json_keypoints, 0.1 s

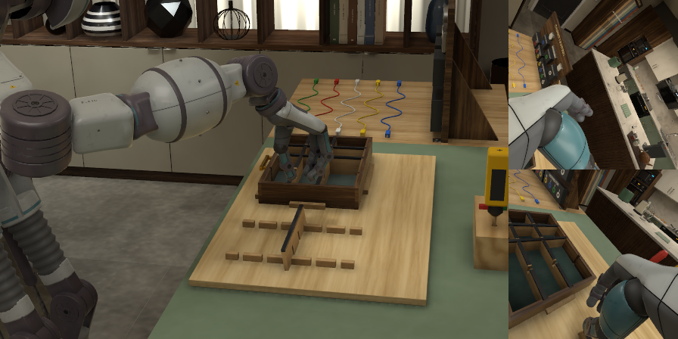R 739 -20 130, -2 -1 -100, 79 61 -2, 18, tips 21 39 153, 30 77 154, 6 77 154. L 677 141 657, 84 -49 -21, -39 -83 40, 119, tips 21 14 152, 30 -130 154, 6 -130 154. Camera 1195 -1586 807, -31 87 -38, 95 32 -3
{"right": {"points": [741.6, -18.7, 249.5, 724.1, -31.5, 129.9, 754.2, -8.5, 129.1], "thumb": [21.2, 38.6, 152.9], "index": [29.7, 76.7, 154.5], "middle": [5.5, 77.0, 154.4]}, "left": {"points": [575.9, 200.7, 682.0, 650.3, 83.7, 685.0, 704.0, 198.9, 628.8], "thumb": [21.4, 13.7, 151.9], "index": [29.9, -129.7, 153.6], "middle": [5.8, -130.2, 154.5]}}

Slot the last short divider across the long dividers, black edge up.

{"right": {"points": [747.8, -58.0, 246.3, 728.8, -67.5, 126.7, 762.4, -50.2, 125.9], "thumb": [21.3, 38.3, 152.8], "index": [29.4, 76.6, 154.0], "middle": [5.5, 77.6, 154.4]}, "left": {"points": [576.0, 200.5, 681.7, 650.5, 83.6, 684.5, 704.0, 199.0, 628.4]}}
